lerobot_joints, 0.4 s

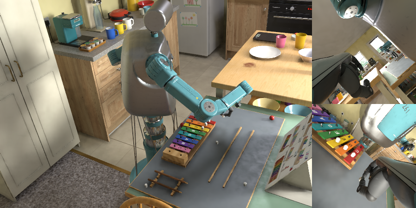R joints 52 32 -54 84 89 -102 -100, 405 -177 60, 1 0 -100, -81 59 -1, 2, tips 18 34 106, 19 58 108, 6 43 67. L joints -58 5 54 127 139 -76 -98, 159 321 182, 59 -49 -64, -49 41 -77, 19, tips 16 -23 106, 17 -71 108, 7 -44 74. Torso joints 327. Base. Camera 46 -1584 1098, -1 84 -54, 99 -5 -9
{"right_j1.pos": 52.4, "right_j2.pos": 32.3, "right_j3.pos": -53.7, "right_j4.pos": 84.3, "right_j5.pos": 89.3, "right_j6.pos": -102.1, "right_j7.pos": -100.3, "right_grip.pos": 2, "right_thumb_x.pos": 18.0, "right_thumb_y.pos": 33.8, "right_thumb_z.pos": 106.1, "right_index_x.pos": 18.9, "right_index_y.pos": 57.7, "right_index_z.pos": 107.8, "right_middle_x.pos": 6.0, "right_middle_y.pos": 43.3, "right_middle_z.pos": 67.3, "left_j1.pos": -58.5, "left_j2.pos": 5.0, "left_j3.pos": 54.5, "left_j4.pos": 127.3, "left_j5.pos": 138.7, "left_j6.pos": -76.3, "left_j7.pos": -97.5, "left_grip.pos": 20, "left_thumb_x.pos": 16.4, "left_thumb_y.pos": -23.0, "left_thumb_z.pos": 106.2, "left_index_x.pos": 16.9, "left_index_y.pos": -70.7, "left_index_z.pos": 107.6, "left_middle_x.pos": 6.5, "left_middle_y.pos": -43.8, "left_middle_z.pos": 74.0, "t1.pos": 327.2, "forward.pos": 0.0, "left.pos": 0.0, "turn_left.pos": 0.0}

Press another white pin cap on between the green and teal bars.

{"right_j1.pos": 42.9, "right_j2.pos": 53.1, "right_j3.pos": -48.3, "right_j4.pos": 110.6, "right_j5.pos": 98.1, "right_j6.pos": -100.3, "right_j7.pos": -94.9, "right_grip.pos": 0, "right_thumb_x.pos": 17.9, "right_thumb_y.pos": 39.3, "right_thumb_z.pos": 103.6, "right_index_x.pos": 19.5, "right_index_y.pos": 51.1, "right_index_z.pos": 104.4, "right_middle_x.pos": 6.1, "right_middle_y.pos": 44.3, "right_middle_z.pos": 63.4, "left_j1.pos": -58.5, "left_j2.pos": 5.0, "left_j3.pos": 54.5, "left_j4.pos": 127.3, "left_j5.pos": 138.7, "left_j6.pos": -76.3, "left_j7.pos": -97.5, "left_grip.pos": 20, "left_thumb_x.pos": 16.3, "left_thumb_y.pos": -23.1, "left_thumb_z.pos": 106.1, "left_index_x.pos": 16.8, "left_index_y.pos": -70.7, "left_index_z.pos": 107.5, "left_middle_x.pos": 6.5, "left_middle_y.pos": -43.7, "left_middle_z.pos": 73.5, "t1.pos": 326.9, "forward.pos": 0.0, "left.pos": 0.0, "turn_left.pos": 0.0}
